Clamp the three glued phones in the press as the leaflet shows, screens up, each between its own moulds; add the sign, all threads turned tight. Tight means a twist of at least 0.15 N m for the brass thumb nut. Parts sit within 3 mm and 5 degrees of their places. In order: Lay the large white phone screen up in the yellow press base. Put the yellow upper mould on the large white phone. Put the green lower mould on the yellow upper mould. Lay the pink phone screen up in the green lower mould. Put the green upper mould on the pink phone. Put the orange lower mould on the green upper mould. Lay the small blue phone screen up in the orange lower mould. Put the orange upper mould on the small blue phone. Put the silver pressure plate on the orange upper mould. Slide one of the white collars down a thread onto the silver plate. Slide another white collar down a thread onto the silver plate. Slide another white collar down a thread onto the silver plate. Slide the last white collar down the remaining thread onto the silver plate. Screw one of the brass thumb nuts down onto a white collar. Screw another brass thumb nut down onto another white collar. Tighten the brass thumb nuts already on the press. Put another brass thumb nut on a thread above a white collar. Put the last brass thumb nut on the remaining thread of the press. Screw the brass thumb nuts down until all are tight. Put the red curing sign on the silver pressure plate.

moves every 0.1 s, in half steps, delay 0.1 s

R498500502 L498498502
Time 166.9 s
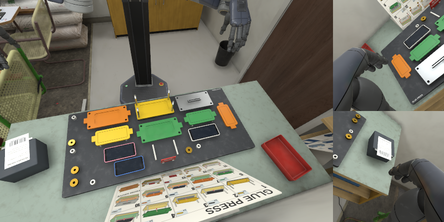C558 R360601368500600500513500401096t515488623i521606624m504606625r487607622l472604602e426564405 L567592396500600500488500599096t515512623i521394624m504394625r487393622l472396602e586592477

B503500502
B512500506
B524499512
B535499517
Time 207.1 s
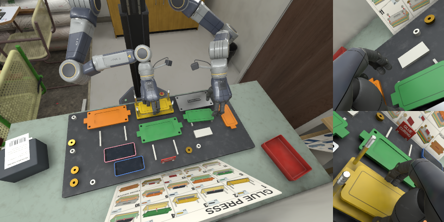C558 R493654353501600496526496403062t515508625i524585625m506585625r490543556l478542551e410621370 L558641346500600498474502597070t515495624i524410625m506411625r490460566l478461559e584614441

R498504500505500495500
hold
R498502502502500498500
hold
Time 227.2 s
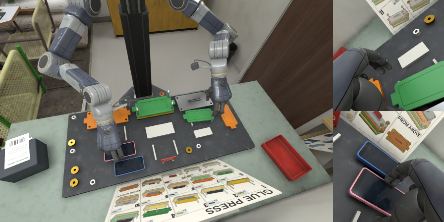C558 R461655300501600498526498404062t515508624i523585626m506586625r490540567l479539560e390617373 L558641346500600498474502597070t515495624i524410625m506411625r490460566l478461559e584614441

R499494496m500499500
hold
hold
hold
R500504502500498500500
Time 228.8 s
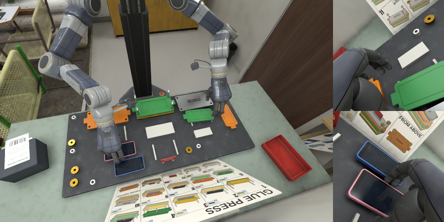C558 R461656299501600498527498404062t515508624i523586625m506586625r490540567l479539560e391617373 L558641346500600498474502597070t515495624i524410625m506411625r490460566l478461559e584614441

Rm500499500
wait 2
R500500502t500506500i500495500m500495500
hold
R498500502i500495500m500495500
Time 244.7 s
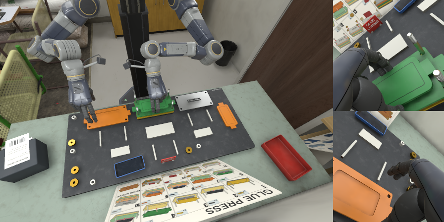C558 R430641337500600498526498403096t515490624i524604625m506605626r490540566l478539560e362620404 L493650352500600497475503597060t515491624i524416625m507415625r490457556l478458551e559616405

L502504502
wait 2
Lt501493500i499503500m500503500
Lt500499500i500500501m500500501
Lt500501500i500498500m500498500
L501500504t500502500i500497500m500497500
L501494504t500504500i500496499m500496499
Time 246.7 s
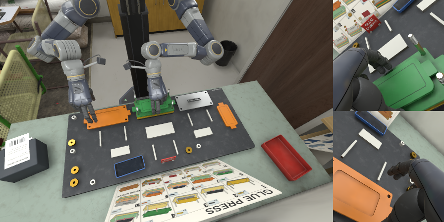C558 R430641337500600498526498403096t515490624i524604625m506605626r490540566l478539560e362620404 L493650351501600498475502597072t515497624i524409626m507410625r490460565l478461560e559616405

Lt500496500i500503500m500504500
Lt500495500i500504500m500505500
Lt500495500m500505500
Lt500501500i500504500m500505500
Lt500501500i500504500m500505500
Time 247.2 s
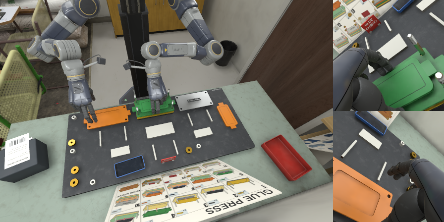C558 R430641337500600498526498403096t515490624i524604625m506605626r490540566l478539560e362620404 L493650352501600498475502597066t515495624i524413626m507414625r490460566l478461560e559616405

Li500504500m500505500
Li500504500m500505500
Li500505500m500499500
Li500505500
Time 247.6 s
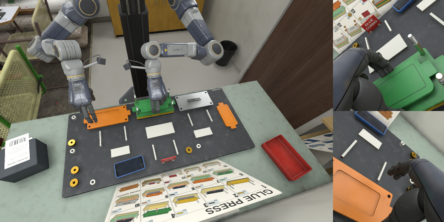C558 R430641337500600498526498403096t515490624i524604625m506605626r490540566l478539560e362620404 L493650351501600498475502597063t515497624i524418626m507419625r490460566l478461560e559616405

Lt500498500i499500500m500501500
Lt500493500i499502499m500504499l500500499
Lt501489500i499504499m500506499r500500497l501500497
hold
Lt500490500i500505500m500506499r500500497l501499497
Lr500500497l501499497
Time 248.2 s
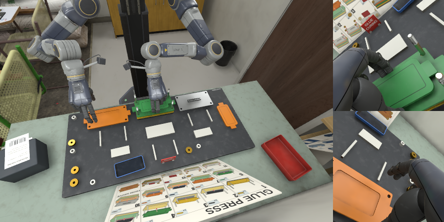C558 R430641337500600498526498403096t515490624i524604625m506605626r490540566l478539560e362620404 L493650351501600498475502597061t515496624i523419625m507419625r490460563l479461557e559616405

hold
Lr500500497l500500498
hold
L502498502r500499497l500500498
L505498503
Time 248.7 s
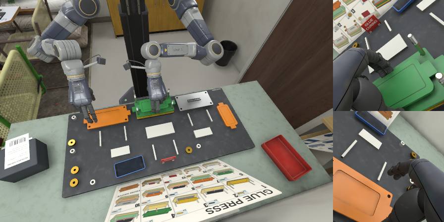C558 R430641337500600498526498403096t515490624i524604625m506605626r490540566l478539560e362620404 L493650351501600498475502597061t515496624i524420625m507420625r490460559l479460554e559616405

L505498505
L503500506r500499499l500499499
hold
L500498502
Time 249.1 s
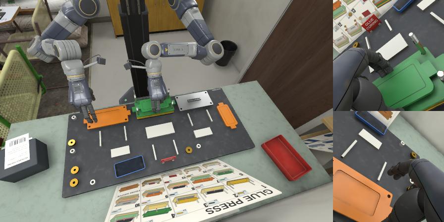C558 R430641337500600498526498403096t515490624i524604625m506605626r490540566l478539560e362620404 L494650352501600498475502597061t515496624i524420625m507420625r490459557l479460552e559616406

Lr499499499l500499499
hold
hold
Lt500495500i500503500m500503500
L502496502t500499500i500500501m500501500r501500500l500501500
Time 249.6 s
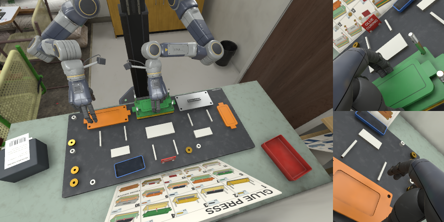C558 R430641337500600498526498403096t515490624i524604625m506605626r490540566l478539560e362620404 L494650352501600498475502597061t515496624i524420625m507420625r490458556l478458551e559616406

Lt500501500i500498500m500498500
Lt500503500i500497500m500497500
L500492502t500504500i500496499m500496500
L500486502t500504500i500492500m500492500r499501502l501500501e501488492
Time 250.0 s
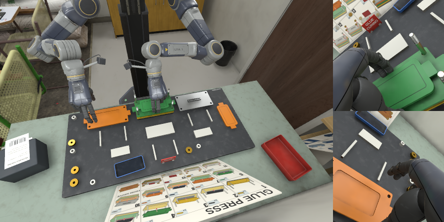C558 R430641337500600498526498403096t515490624i524604625m506605626r490540566l478539560e362620404 L494649352501600498475502597065t515498624i524418626m507418625r491458556l478459551e559616406

Lt500499500r500503503l501501505
Lt500497500r500501506
Ll500501503
Lr500500503l500500503
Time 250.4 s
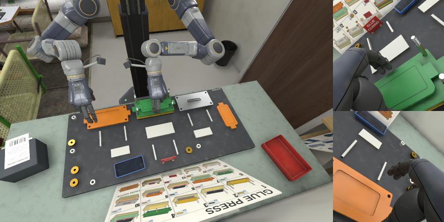C558 R430641337500600498526498403096t515490624i524604625m506605626r490540566l478539560e362620404 L494648352501600498475502597074t515499624i524410626m507410625r491460560l479460555e559614405

L502494502t500498501i500499500m499500500r499500504l500500504
R506496503 L506472501500508500500i500501500m499501500r500500502l500500502
R515498504 L514450502500518500500t500498500r500500502l500500502
R531520506 L536442501500526500500r500500501
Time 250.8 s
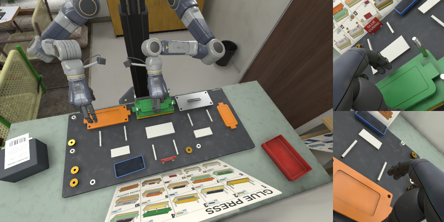C558 R430641337500600498526498403096t515490624i524604625m506605626r490540566l478539560e362620404 L494645352501600498478502597072t515497625i524410626m506410625r490460565l478461559e560613405

R546544508 L559444500500534500500l501500501
R543548506 L572456498500538500500e571478559
R531536506 L580468497500538500500e568482569
R515518504 L585476498500536500500
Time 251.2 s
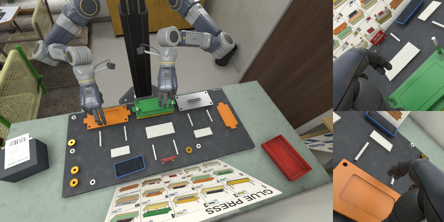C558 R438649338500600499526499403096t515490624i524604625m506605626r490540566l478539560e367625402 L505634351501600498502501600069t515495624i524411626m506411625r490460566l479461560e572608413

L587482498500536500500
R500500502 L586490496500538500500
L586496496500538500500
L586500496500538500500
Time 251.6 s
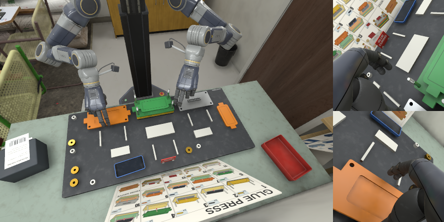C558 R440651338500600498526498403096t515490624i524604625m506605626r490540566l478539560e368626402 L524630350500600499530501595069t515495624i524411626m506411625r490460566l479461560e583607429

L586504496500538500500
L586506496500538500500
L587508498500538500500e508492511
L587514498500538498500e506488501
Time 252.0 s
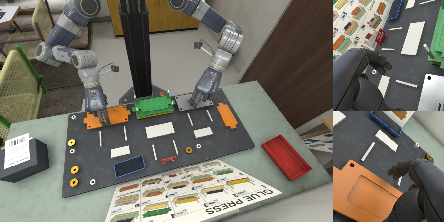C558 R440651338500600498526498403096t515490624i524604625m506605626r490540566l478539560e368626402 L544631349499600499556502583069t515495624i524411626m506411625r490460566l479461560e586608437

L584518496500538498500e501490490
L582522497500538498500e497490478
R498500502 L580526497500538498500e496486470
L576534497500538500500e495480462
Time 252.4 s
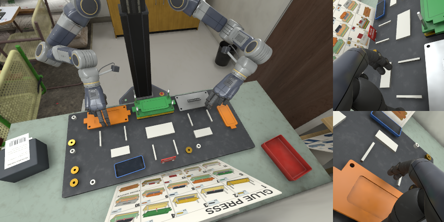C558 R440651338500600498526498403096t515490624i524604625m506605626r490540566l478539560e368626402 L563635348499600499577501564069t515495624i524411626m506411625r490460566l479461560e586606436

L572540496500538500500
L562548497500536498500
L548552497500532498500
L530546500500526498500
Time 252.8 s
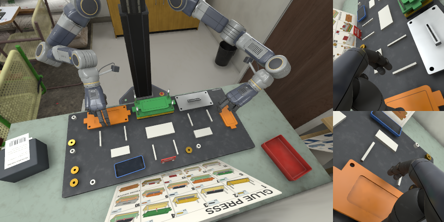C558 R440651338500600498526498403096t515490624i524604625m506605626r490540566l478539560e368626402 L579644347498600500592502539069t515495624i524411626m506411625r490460566l479461560e584602427

L512536502500518498500
L505518503500510498500
hold
hold
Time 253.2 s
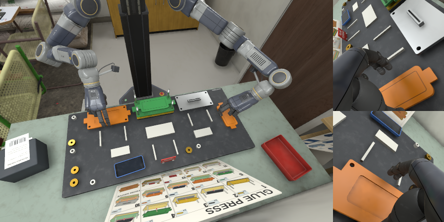C558 R440651338500600498526498403096t515490624i524604625m506605626r490540566l478539560e368626402 L583652347498600500597502525069t515495624i524411626m506411625r490460566l479461560e581601420

hold
R500512500
R500522502500498498500
R500526502e498506512
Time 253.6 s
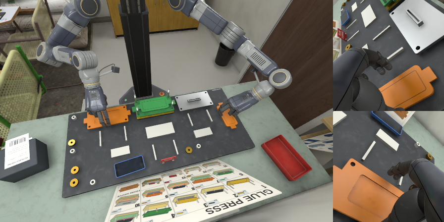C558 R440653338500600498526498403096t515490624i524604625m506605626r490540566l478539560e368626403 L583652347499600500597501525069t515495624i524411626m506411625r490460566l479461560e581601420

R500524502
R500514502
hold
L498500502
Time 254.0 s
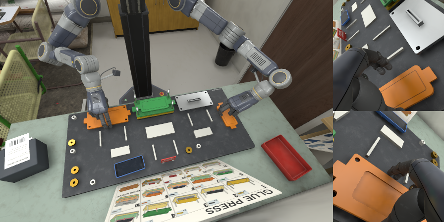C558 R440657339501600498527498404096t515490624i524604625m506605626r490540566l478539560e368628405 L583652347499600500597501525069t515495624i524411626m506411625r490460566l479461560e581601420

hold
Rt500507501i500494501m500497500
Rt500508501i500492501m500496500
R500500500m500496500
Rt500499500i500501500m500496500
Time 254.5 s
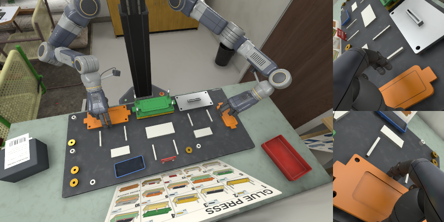C558 R440657338501600498527498404090t515495624i524599625m506601626r490540566l478539560e368628405 L583652347499600500597501525069t515495624i524411626m506411625r490460566l479461560e581601420

R498500502m500496500
R498500502m500496499
Rt500507501i500496501m500498500
Rt500518502i500491501m500494500r500500498l501501498
